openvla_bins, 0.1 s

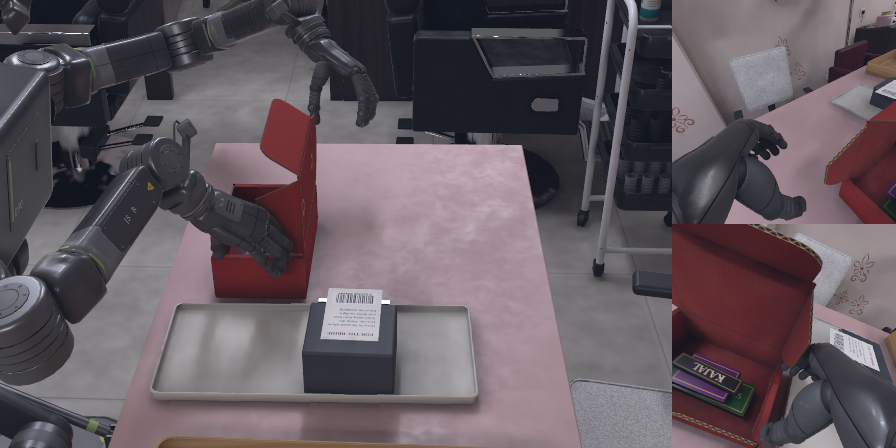R -129 44 1462, 4 63 77, 99 6 -10, 75, tips 15 2 125, 21 91 125, 4 92 125, -12 94 122, -27 94 107. L 4 -180 1678, -6 100 7, -94 -8 34, 65, tips 15 -6 125, 21 -88 126, 4 -86 125, -12 -86 122, -27 -86 109. Base. Camera 908, -3 -84 -54

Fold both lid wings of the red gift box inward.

128 128 128 128 128 128 199 128 128 128 128 128 128 128 128 128 128 128 128 128 128 128 133 131 122 128 128 128 162 128 128 128 128 128 128 128 130 128 128 128 128 128 128 128 128 128 128
